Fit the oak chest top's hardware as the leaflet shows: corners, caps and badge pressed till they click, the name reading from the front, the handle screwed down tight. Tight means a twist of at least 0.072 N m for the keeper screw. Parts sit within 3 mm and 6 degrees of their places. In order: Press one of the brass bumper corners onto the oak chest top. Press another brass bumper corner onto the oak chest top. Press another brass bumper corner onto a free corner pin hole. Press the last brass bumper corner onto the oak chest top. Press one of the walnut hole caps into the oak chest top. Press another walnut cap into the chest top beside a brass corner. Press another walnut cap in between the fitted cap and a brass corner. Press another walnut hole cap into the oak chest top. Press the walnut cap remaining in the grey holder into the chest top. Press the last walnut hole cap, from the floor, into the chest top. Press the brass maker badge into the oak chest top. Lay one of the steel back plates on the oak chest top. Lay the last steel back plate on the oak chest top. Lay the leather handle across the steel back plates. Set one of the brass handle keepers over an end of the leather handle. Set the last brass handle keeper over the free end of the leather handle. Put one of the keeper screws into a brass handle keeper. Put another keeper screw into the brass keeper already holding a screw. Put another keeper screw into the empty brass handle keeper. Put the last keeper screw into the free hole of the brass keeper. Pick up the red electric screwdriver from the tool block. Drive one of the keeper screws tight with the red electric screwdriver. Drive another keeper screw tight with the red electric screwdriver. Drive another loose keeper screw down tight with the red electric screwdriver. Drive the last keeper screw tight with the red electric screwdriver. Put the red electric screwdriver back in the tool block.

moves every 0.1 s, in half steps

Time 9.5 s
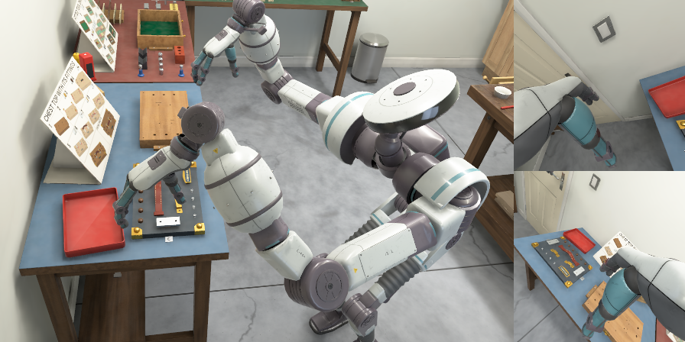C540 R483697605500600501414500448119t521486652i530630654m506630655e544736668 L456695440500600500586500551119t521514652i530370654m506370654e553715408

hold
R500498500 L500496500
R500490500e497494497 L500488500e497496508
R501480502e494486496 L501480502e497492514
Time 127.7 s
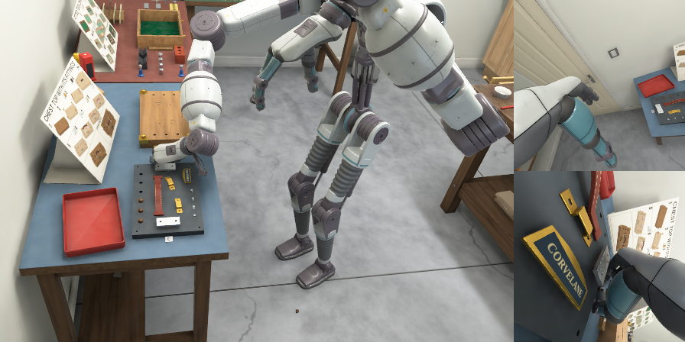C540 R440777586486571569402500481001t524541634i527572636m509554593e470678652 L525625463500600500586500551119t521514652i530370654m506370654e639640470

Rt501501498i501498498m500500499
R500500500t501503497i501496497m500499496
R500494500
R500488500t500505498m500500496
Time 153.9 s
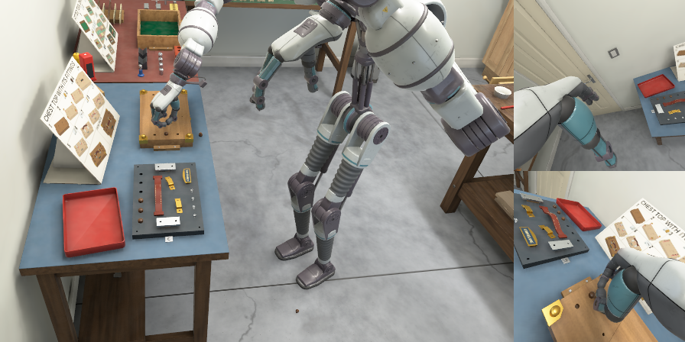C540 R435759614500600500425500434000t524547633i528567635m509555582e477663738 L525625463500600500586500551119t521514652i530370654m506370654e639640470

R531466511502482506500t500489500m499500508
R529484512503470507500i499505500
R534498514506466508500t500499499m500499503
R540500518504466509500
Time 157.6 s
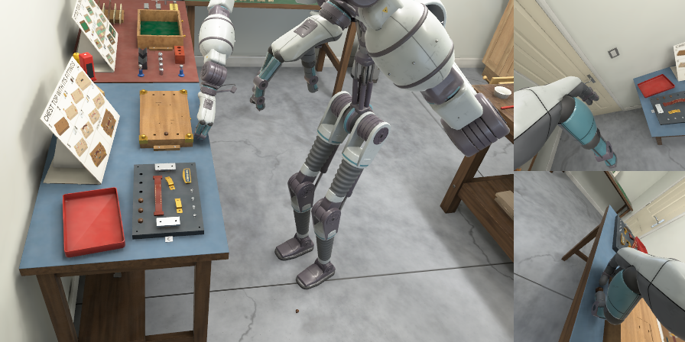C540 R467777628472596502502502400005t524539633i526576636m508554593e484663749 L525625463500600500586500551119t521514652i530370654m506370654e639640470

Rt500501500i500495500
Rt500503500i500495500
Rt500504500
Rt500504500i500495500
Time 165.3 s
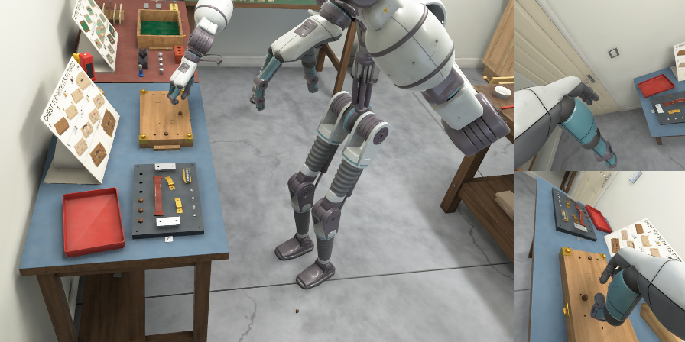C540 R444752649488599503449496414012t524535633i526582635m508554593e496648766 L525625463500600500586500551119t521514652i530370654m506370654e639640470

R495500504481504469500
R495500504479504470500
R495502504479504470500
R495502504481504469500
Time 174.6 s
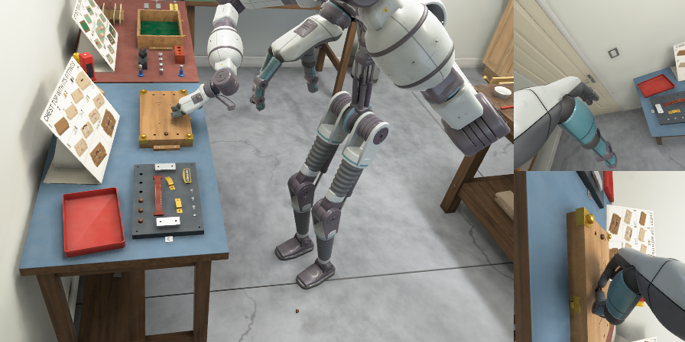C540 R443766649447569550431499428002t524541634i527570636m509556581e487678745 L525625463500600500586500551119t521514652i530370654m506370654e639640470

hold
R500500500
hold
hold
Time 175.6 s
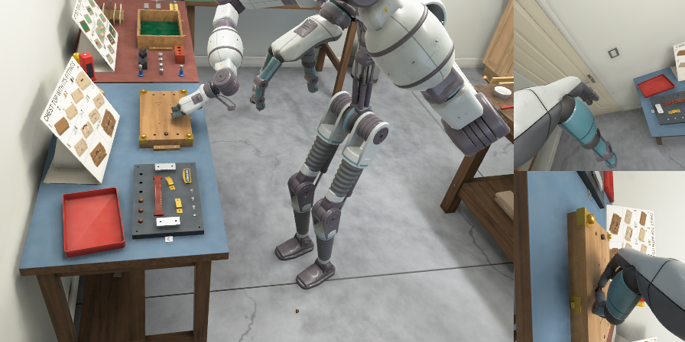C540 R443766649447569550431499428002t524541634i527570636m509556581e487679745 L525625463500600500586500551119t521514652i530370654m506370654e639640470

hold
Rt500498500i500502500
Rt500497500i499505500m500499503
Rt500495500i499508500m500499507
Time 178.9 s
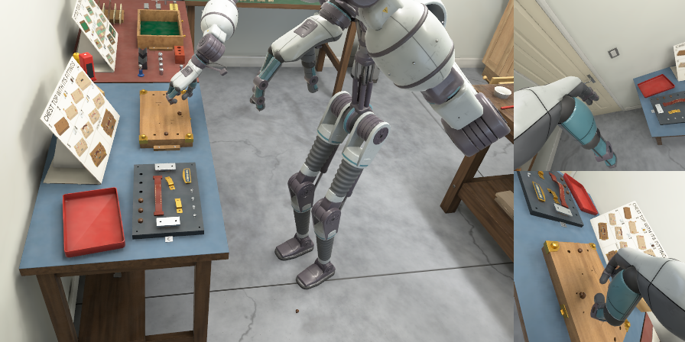C540 R443752649479596518428498430012t524535634i526582636m509554592e495659763 L525625463500600500586500551119t521514652i530370654m506370654e639640470

R495500504471502473500
R495500504471502473500
R495502504472500475500
R494502507472500475500
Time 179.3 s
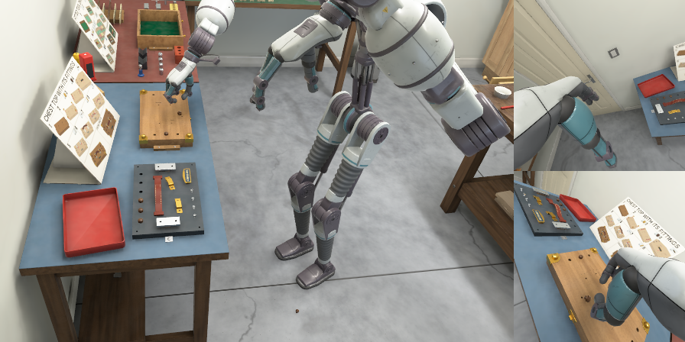C540 R443752649498600499427498431012t524535634i526582636m509554592e498654768 L525625463500600500586500551119t521514652i530370654m506370654e639640470

R496504506471502473500
R496504506471502473500
R495504504474502474500
R495504504475502476500
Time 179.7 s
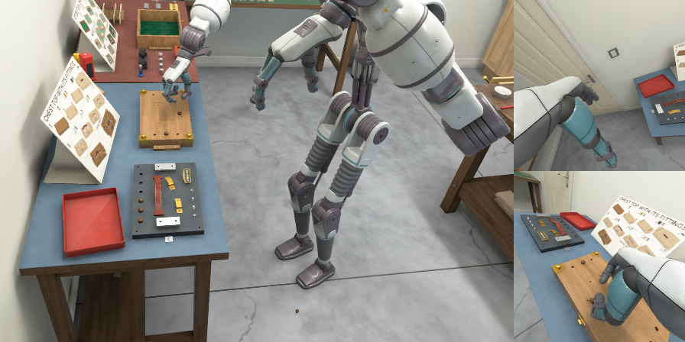C540 R444752649517596479426498433012t524535634i526582636m509554592e500652770 L525625463500600500586500551119t521514652i530370654m506370654e639640470

R495504504476500478500
R497506503478500479500
R496506502479502481500
R498506501479502481500
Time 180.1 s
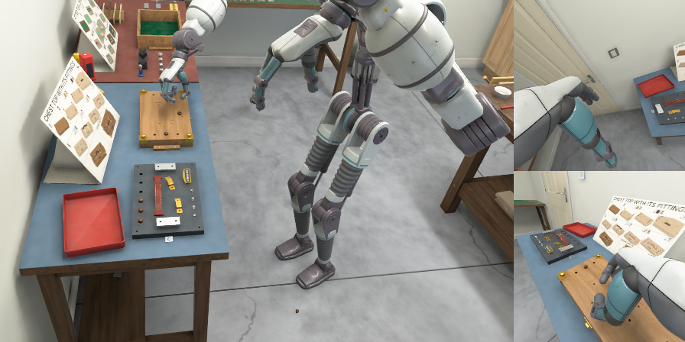C540 R443753649529589466426499433012t524535634i526582636m509554592e500653770 L525625463500600500586500551119t521514652i530370654m506370654e639640470

R499506503477502477500e506530500
R499508503475502476500
R499522503476502480500
R498534501482500484500
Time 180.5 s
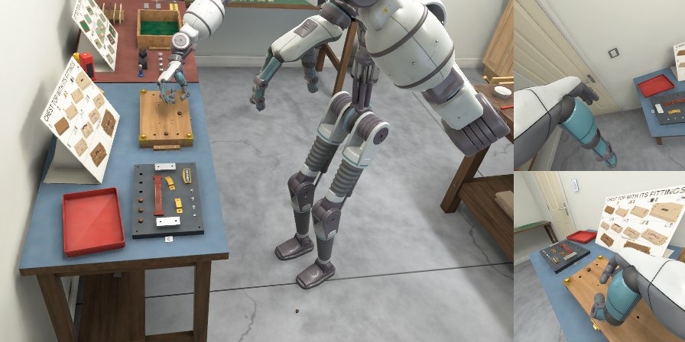C540 R443754649543575450424499435012t524535634i526582636m509554592e501660769 L525625463500600500586500551119t521514652i530370654m506370654e639640470

R502540499490500491500
R500536500
R500522500
hold
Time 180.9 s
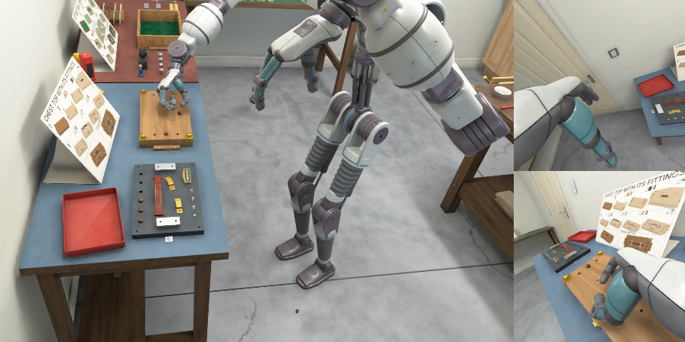C540 R443761649546571447425499434012t524535634i526582636m509554592e501666767 L525625463500600500586500551119t521514652i530370654m506370654e639640470

R500502500
hold
hold
hold
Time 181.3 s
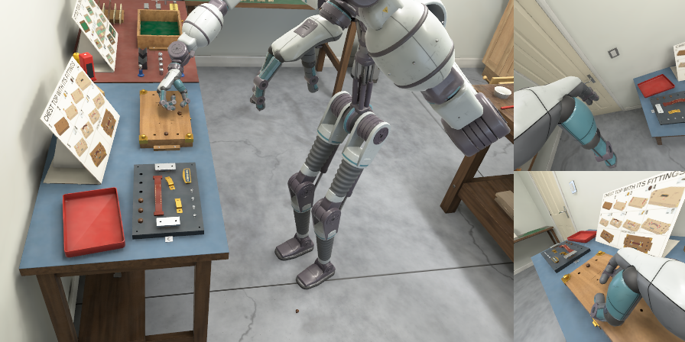C540 R443762649546571447424499435012t524535634i526582636m509554592e501667767 L525625463500600500586500551119t521514652i530370654m506370654e639640470

R502512499499500498500
R503524501498498496500
R503526501
R498518501e505520496
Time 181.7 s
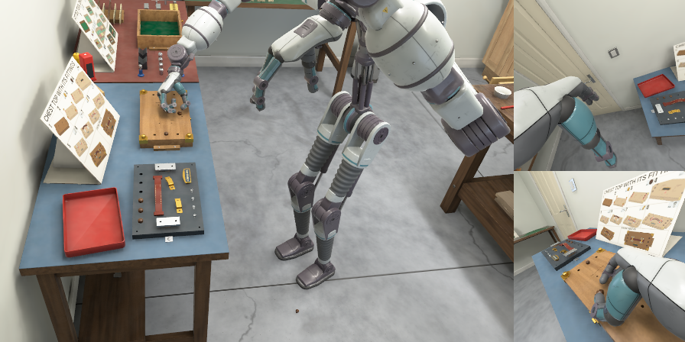C540 R444765649547570447425500434012t524535634i526582636m509554592e501670766 L525625463500600500586500551119t521514652i530370654m506370654e639640470

R498514501e508518499
R502512499e506516498
R502506499e502508499
R500502500e500502500
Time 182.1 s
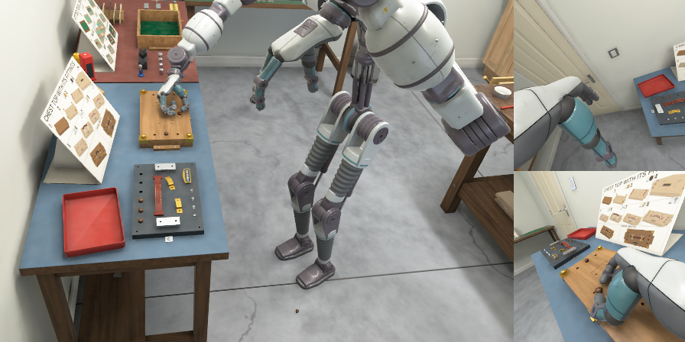C540 R444768649547570447425500434012t524535634i526582636m509554592e502673765 L525625463500600500586500551119t521514652i530370654m506370654e639640470

hold
Rt500501500i500498500
Rt500505500i500494500
hold
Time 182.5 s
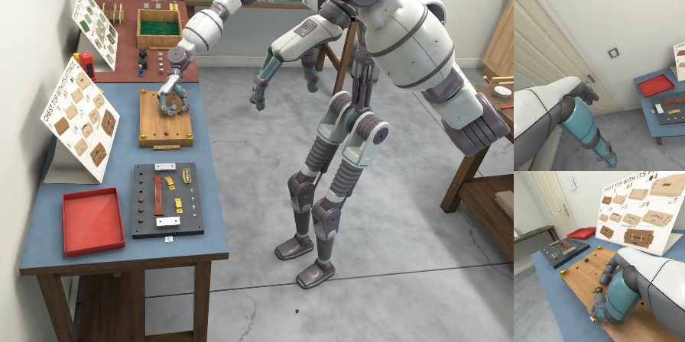C540 R443768649547570447425500434010t524536634i526579636m509554592e502673765 L525625463500600500586500551119t521514652i530370654m506370654e639640470

Ri501494500
Ri501494500
Rt500501500i501494500
Rt500502500i500494500
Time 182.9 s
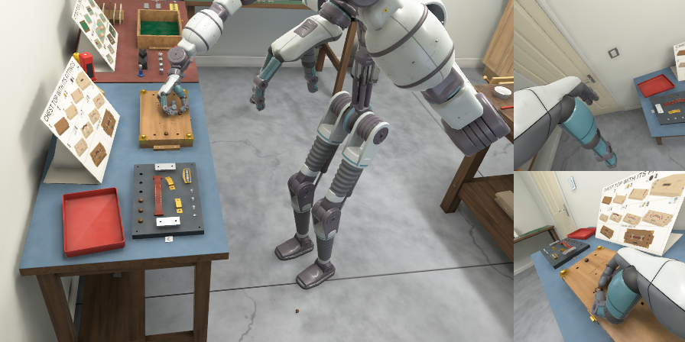C540 R443768649547570447425500434002t524540634i527572636m509554592e502673765 L525625463500600500586500551119t521514652i530370654m506370654e639640470

Rt500504499i500499499
Rt500501499i500498499
Rt501503498i501496497m500500497
Rm500499496
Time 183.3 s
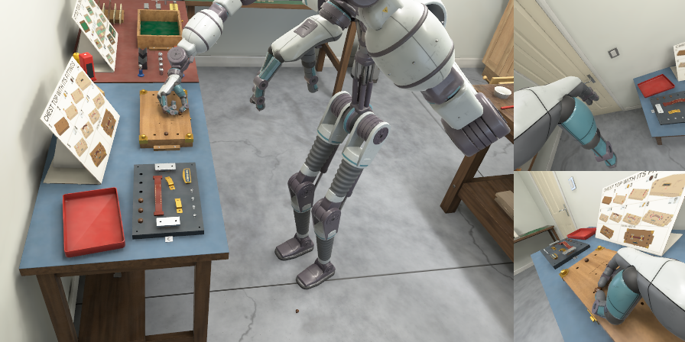C540 R443768649547570447425500434001t524541633i527571636m509554592e502673765 L525625463500600500586500551119t521514652i530370654m506370654e639640470

R500494500t501504498i501495498
R500488500t500504498m500500496
R500484500m500500496
R500486500m500500496
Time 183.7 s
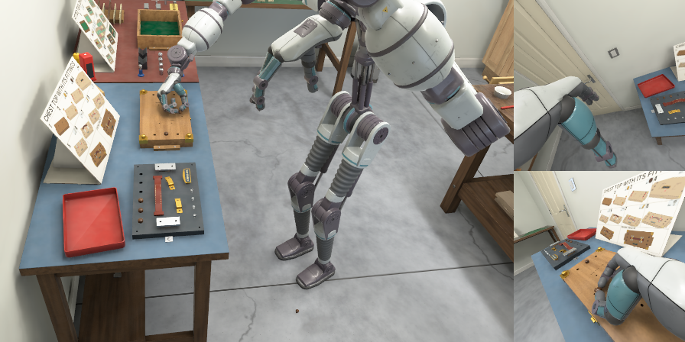C540 R443766649547570447425500434001t524540633i527570636m509554586e502671766 L525625463500600500586500551119t521514652i530370654m506370654e639640470

Rm500500496
hold
hold
R500484500m500501498
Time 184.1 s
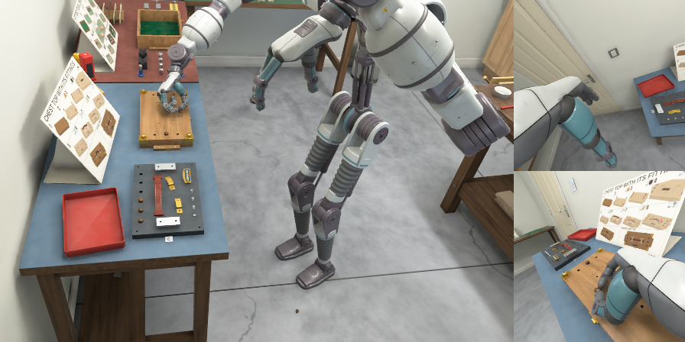C540 R443765649547570447425500434001t524540633i527570636m509554583e502671766 L525625463500600500586500551119t521514652i530370654m506370654e639640470

R498466501
R489446511503500503500
R484442520507500506500
R484458520514498514500
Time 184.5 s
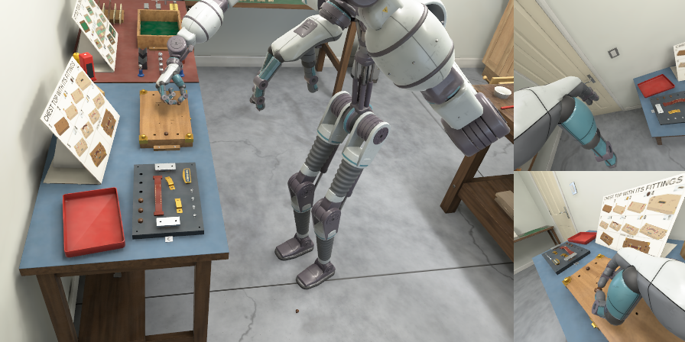C540 R441755651545573448425500434002t524540633i527570636m509555581e503664769 L525625463500600500586500551119t521514652i530370654m506370654e639640470

R488480514522498521500
R485490515525498524500
R480492519528498525500
R477496523528498525500
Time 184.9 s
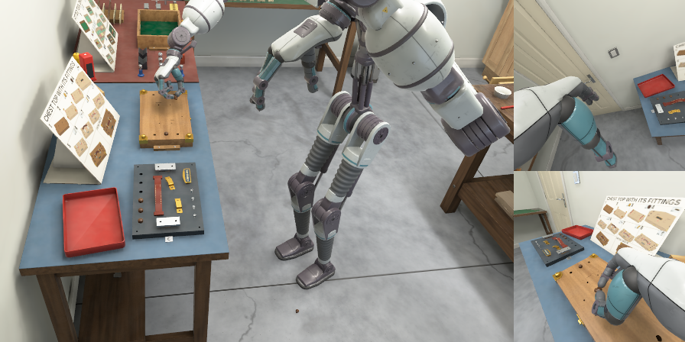C540 R438753656533587463426500433002t524540633i527570636m509555581e503656771 L525625463500600500586500551119t521514652i530370654m506370654e639640470

R477496523529498527500
R478498524529498527500
R476496525527498528500
R477498527529500527500
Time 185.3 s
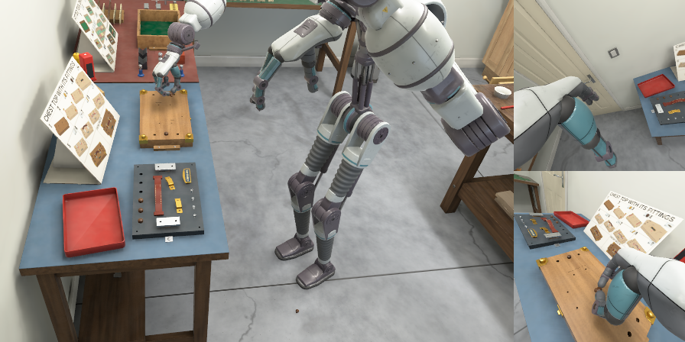C540 R432753661516597482427499432002t524540633i527570636m509555581e503652772 L525625463500600500586500551119t521514652i530370654m506370654e639640470

R476498525529500527500
R478498524529498527500
R478500524529498527500
R478502524529498527500
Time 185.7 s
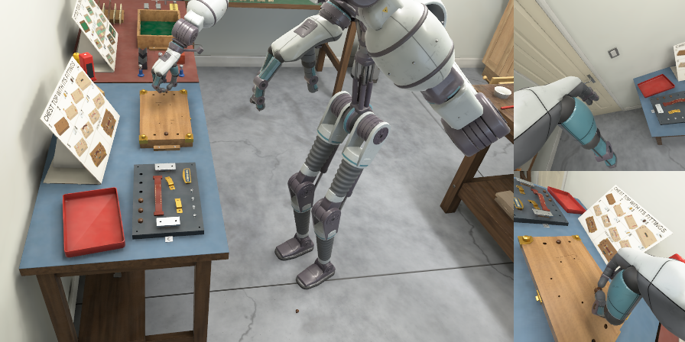C540 R426752668496600502428499431002t524540633i527570636m509555581e503652772 L525625463500600500586500551119t521514652i530370654m506370654e639640470

R476502525529498527500
R478502524529498527500
R478502524527498528500
R478502524529498527500
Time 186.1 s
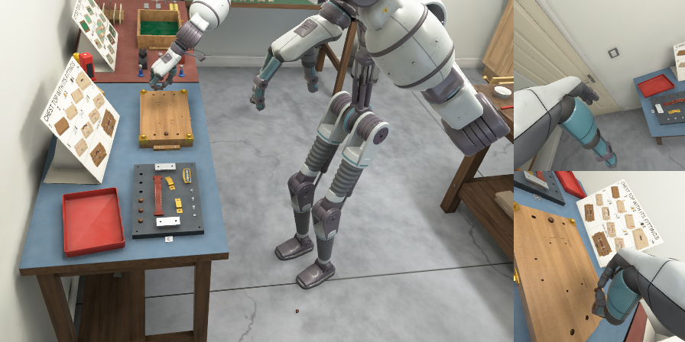C540 R420752674477595521429498430002t524540633i527570636m509555581e503654772 L525625463500600500586500551119t521514652i530370654m506370654e639640470

R476504525529500527500
R476506525528500525500
R478506526528498525500
R483506522529498527500e490518487
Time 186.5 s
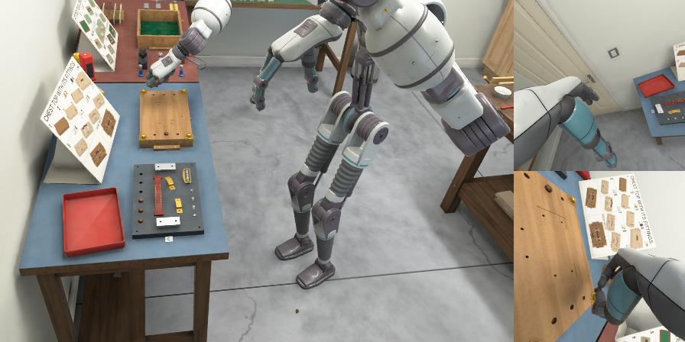C540 R415752679462585536430499429002t524540633i527570636m509555581e502657770 L525625463500600500586500551119t521514652i530370654m506370654e639640470

R487514516528498525500e487522484
R486536514520500518500
R488560514510500509500
R491556510
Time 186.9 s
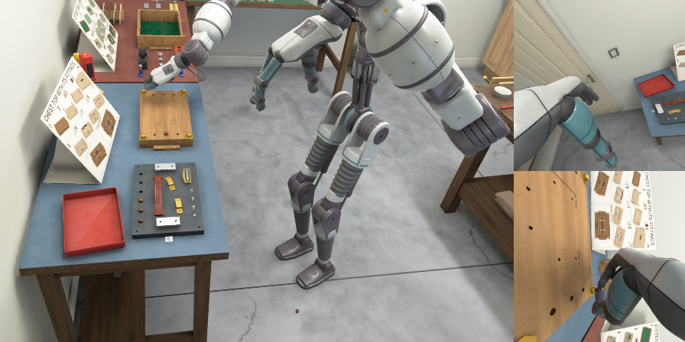C540 R411759684450572549430500428002t524540633i527570636m509555581e499663767 L525625463500600500586500551119t521514652i530370654m506370654e639640470

R497542503
R501522502
hold
hold
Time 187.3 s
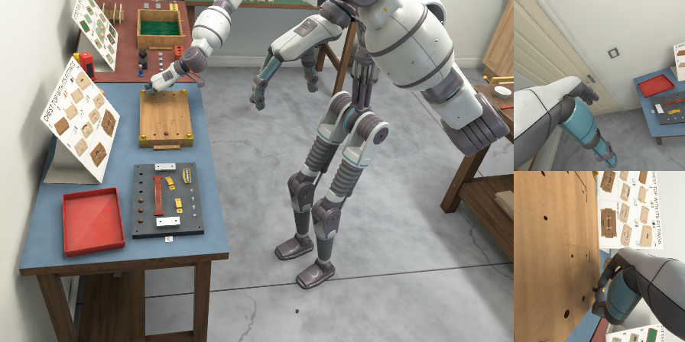C540 R411764685449571549430499428002t524540633i527570636m509555581e499666765 L525625463500600500586500551119t521514652i530370654m506370654e639640470

hold
R500500500502500499500
R500502500506500498500
R499502498507500495500
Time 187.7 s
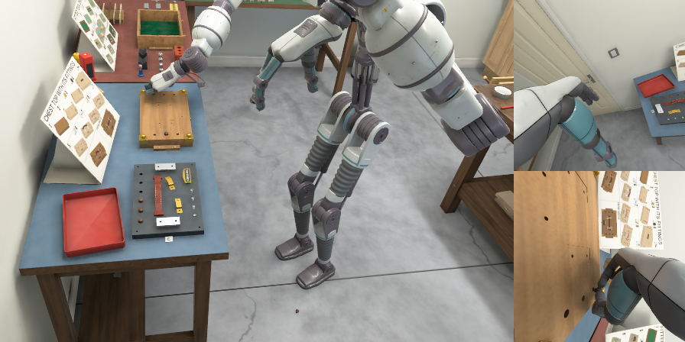C540 R411764684449571549430500428002t524540633i527570636m509555581e499666765 L525625463500600500586500551119t521514652i530370654m506370654e639640470

R498502496510500492500
R497502497511500491500
R498504496510500492500
R499506498
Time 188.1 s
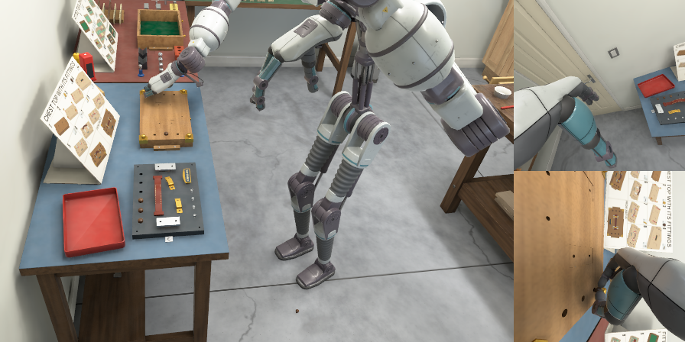C540 R411765684453570554431509428002t524540633i527570636m509555581e497667763 L525625463500600500586500551119t521514652i530370654m506370654e639640470

R500506500
R500508500
R500504500
hold
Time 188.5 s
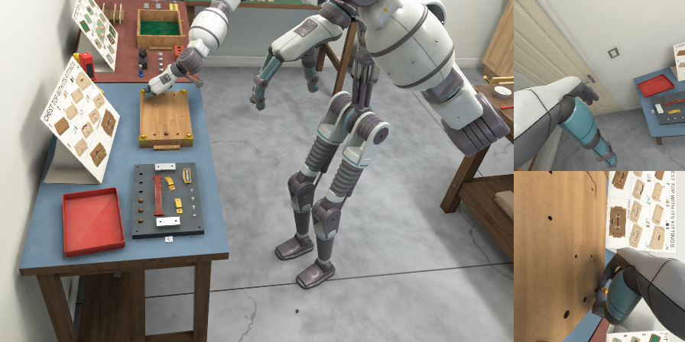C540 R410766684454570555431511429002t524540633i527570636m509555581e497668762 L525625463500600500586500551119t521514652i530370654m506370654e639640470

hold
Rt501503499i501496498
Rt500501500i500499500
Rt500499500i500501500
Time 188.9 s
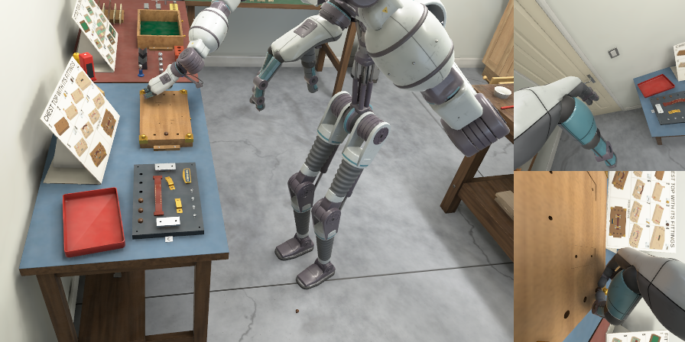C540 R410766684454570555431511429002t524540633i527570636m509555581e497668762 L525625463500600500586500551119t521514652i530370654m506370654e639640470

hold
Rt500499500i500502500
Rt500498500i499504500m500500502
Rt500495500i499508499m500499507
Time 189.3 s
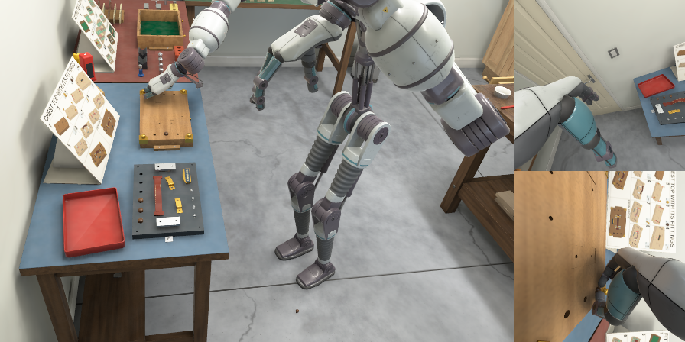C540 R411766684454570555431511429004t524539633i527572636m509555581e497668762 L525625463500600500586500551119t521514652i530370654m506370654e639640470

Rt500493501i499509499m500499509
Rt500495500m500500507
Rt500499500m500501505
hold
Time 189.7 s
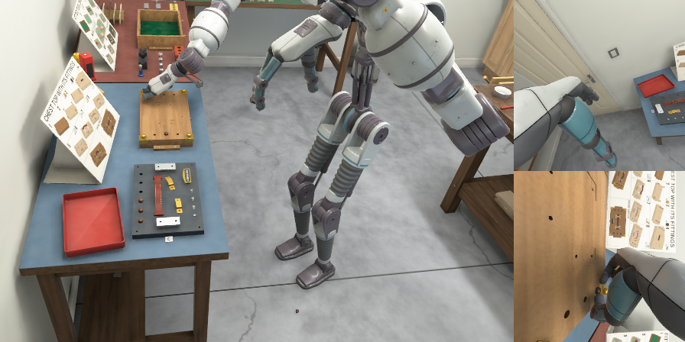C540 R411766684454570555431511429014t524533634i526581635m509554591e497668762 L525625463500600500586500551119t521514652i530370654m506370654e639640470

Rm500500502
hold
R500492500t501501500
R500482500
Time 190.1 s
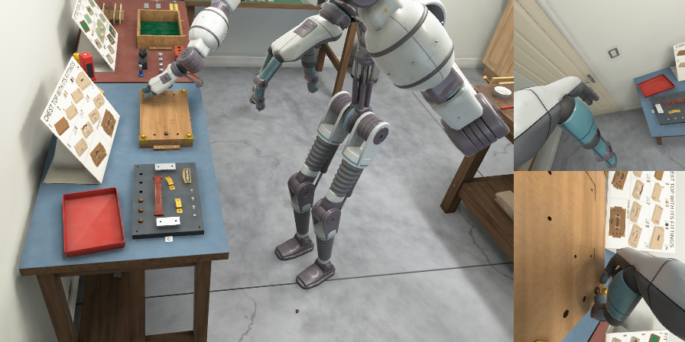C540 R411765684454570555431511429013t524535633i526581635m509554592e497668762 L525625463500600500586500551119t521514652i530370654m506370654e639640470

R500474500t500501500
R500468500
R500456500
R498446501
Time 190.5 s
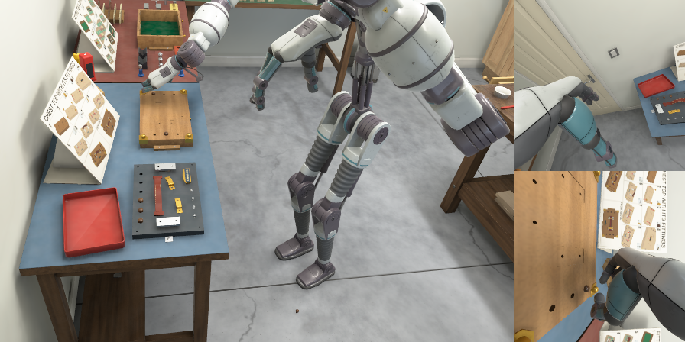C540 R410757684454570555431511429012t524535633i526581635m509554592e497664764 L525625463500600500586500551119t521514652i530370654m506370654e639640470

R499454503
R500468500
R500486500
hold
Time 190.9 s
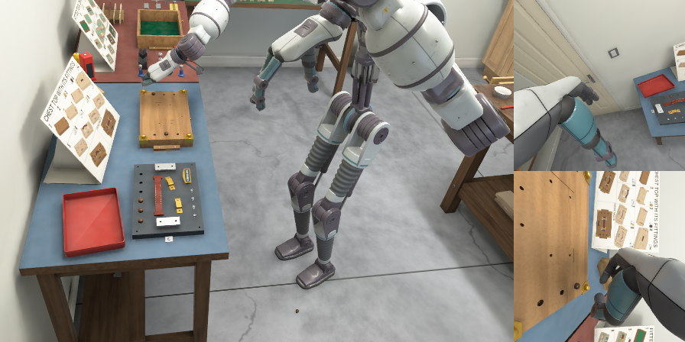C540 R411751684454570555431511429012t524535633i526581635m509554592e498661766 L525625463500600500586500551119t521514652i530370654m506370654e639640470

R500500500
hold
Rt500501500i500498500
R500502500497500497500t500504500i500495500
R500504500491502495500
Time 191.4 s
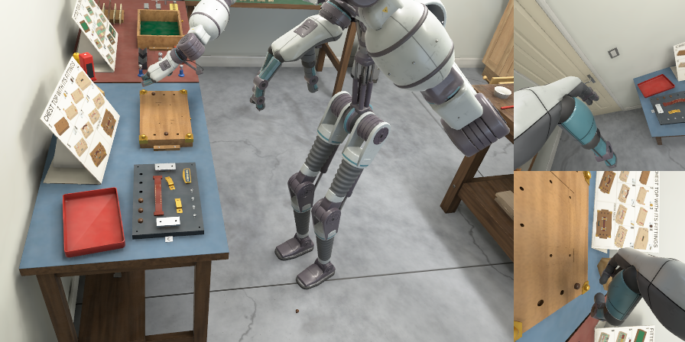C540 R411751684455571554431511429010t524536634i526579635m509554592e498661766 L525625463500600500586500551119t521514652i530370654m506370654e639640470

R499506503485504489500i501495500
R497512503479504485500t500502500i501495500
R495514504475504482500i501495500
R498514505472504479500t500503500i500495500
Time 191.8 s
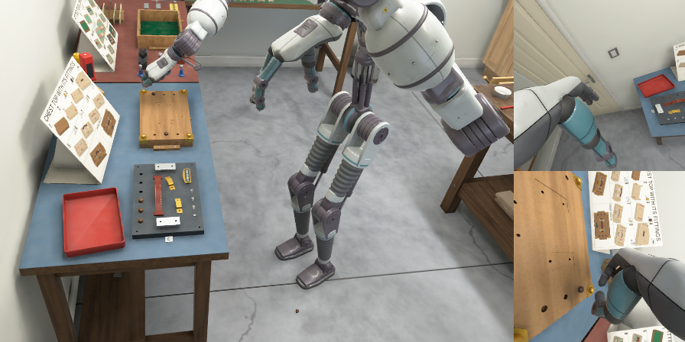C540 R410754684462580547430508429004t524540634i527574635m509554592e499659768 L525625463500600500586500551119t521514652i530370654m506370654e639640470

R498512505472506479500t500504500i500495500
R498514505472506479500t500504500i500495500
R498516505470506480500t500504500i501495500
R496514506470506480500t500504500
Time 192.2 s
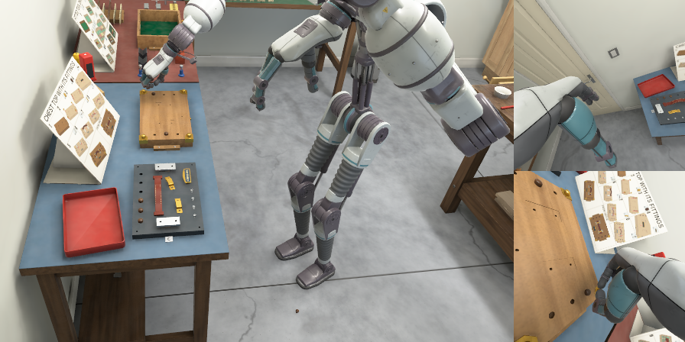C540 R411757684477592531428505431000t524543634i527568636m509554592e501656770 L525625463500600500586500551119t521514652i530370654m506370654e639640470

R496514506472504479500t500505500
R497516503472504479500t500505499i500499500
R498516505473506481500t500505499
R498514505476506484500t500501499i500498499
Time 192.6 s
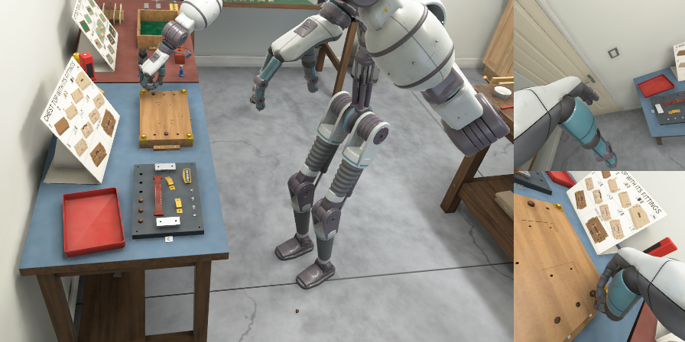C540 R411761684493599509425501434000t524549634i528566636m509554592e502655771 L525625463500600500586500551119t521514652i530370654m506370654e639640470

R497510503482504488500t500501499i500497499m500500497
R499506503488502492500m500500496
R500504500494500496500t501502499
R500502500m500500496
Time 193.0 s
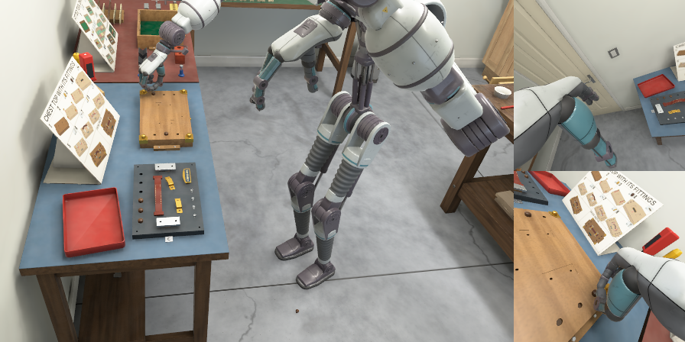C540 R411763685500600500424500435000t524548634i528565636m509554589e502655771 L525625463500600500586500551119t521514652i530370654m506370654e639640470

hold
hold
R500508500m500500499e497496497
R500514500m500500499
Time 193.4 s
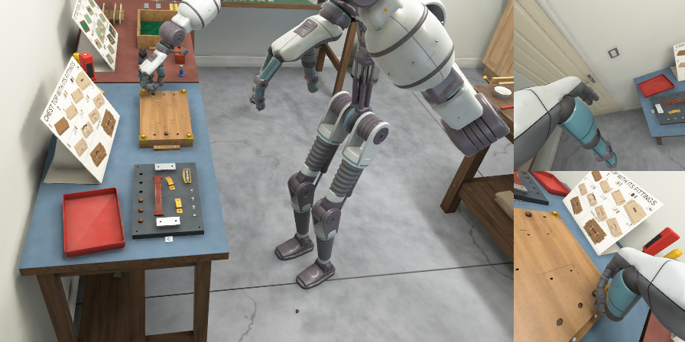C540 R411763685500600500424500435000t524548634i528565636m509554586e502655771 L525625463500600500586500551119t521514652i530370654m506370654e639640470

R500514500
R503512501
R500506500
R498504501
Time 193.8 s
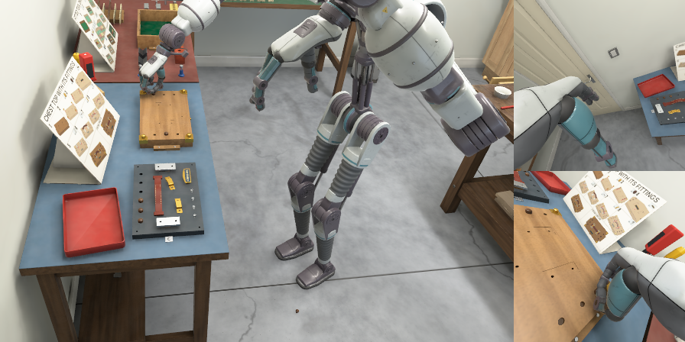C540 R411766684500600500424500435000t524548634i528565636m509554585e501655770 L525625463500600500586500551119t521514652i530370654m506370654e639640470

R500508500
R500508500
R500510500t501505498i501496498
R501512502t501507497i501494497m500500498
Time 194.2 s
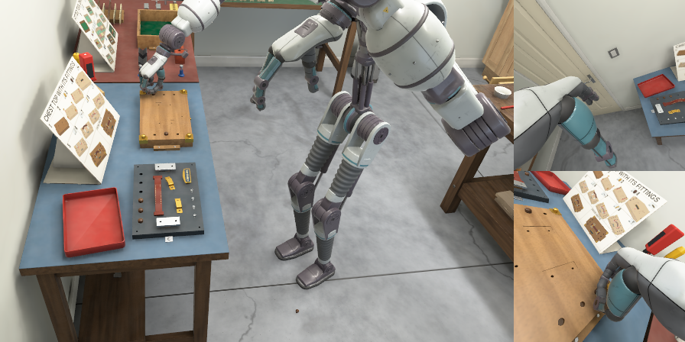C540 R411766684500600500424500435000t524548633i528564635m509554585e501656770 L525625463500600500586500551119t521514652i530370654m506370654e639640470

Rm500500496
R501508502
R501498502m500500496
R501488502m500501497
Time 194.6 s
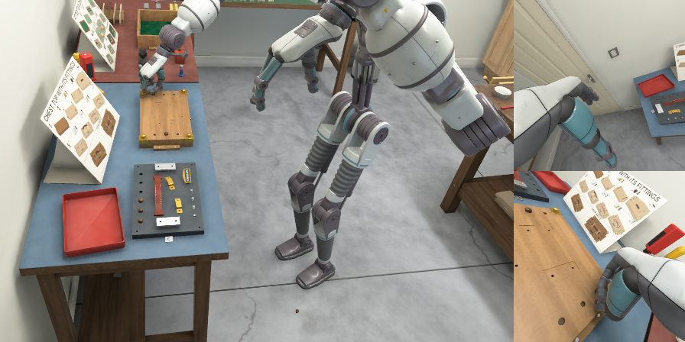C540 R411766685500600500424500435000t524549633i528564635m509554581e501656770 L525625463500600500586500551119t521514652i530370654m506370654e639640470

R498480501
R497478499
R502486499
hold
